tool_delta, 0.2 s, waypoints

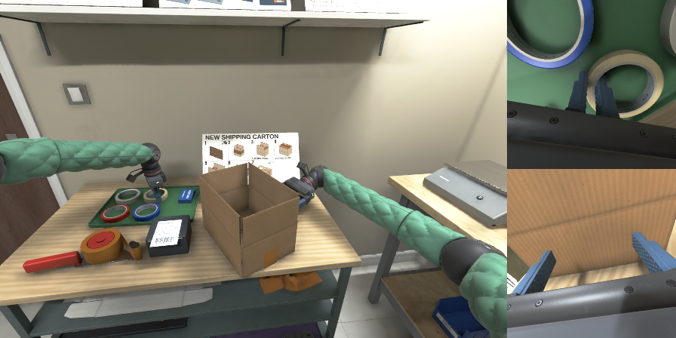R 95 475 701, -81 20 -55, -56 0 83, 108. L -409 554 837, 0 100 0, -56 0 83, 12. Base. Camera 573, 0 44 90, 100 0 0

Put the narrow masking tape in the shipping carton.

R500500500 L499499488500500500495 B500500500
